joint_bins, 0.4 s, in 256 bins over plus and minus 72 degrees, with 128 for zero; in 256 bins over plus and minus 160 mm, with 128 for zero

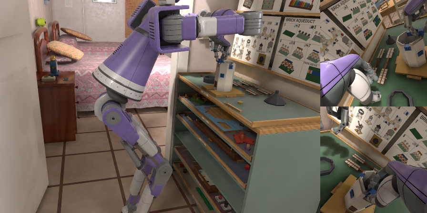R joints 125 15 -91 120 58 -95 103, 441 58 1004, 3 2 -100, 100 2 3, 10, tips 15 35 124, 24 61 125, 6 60 125, -10 42 56. L joints 81 58 -29 98 85 -84 -17, 532 277 1025, 0 0 -100, -70 72 0, 26, tips 15 -27 124, 23 -67 125, 6 -67 125, -10 -40 66. Torso joints 409. Base. Camera -307 -1200 1235, 30 89 -35, 95 -30 5

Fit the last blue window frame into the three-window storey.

127 128 127 129 126 129 128 0 128 128 128 128 128 128 128 128 128 128 128 128 128 128 128 128 128 128 128 69 128 128 128 128 128 128 128 128 128 128 128 128 128 128 128 128
